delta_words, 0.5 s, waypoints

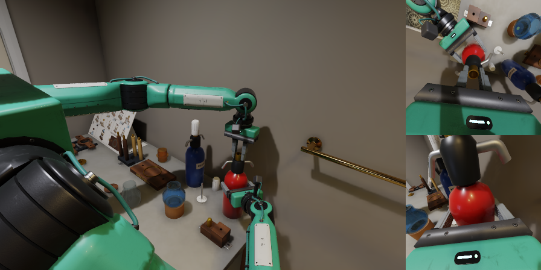R 143 556 702, -27 16 95, 96 0 27, 89. L 144 423 696, 0 100 -1, -83 0 55, 25. Base. Camera 700, 1 44 90, 100 -3 0

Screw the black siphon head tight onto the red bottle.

R up 1 tipaway 0 close 17 L right 0 cw 30 close 11 B500500500
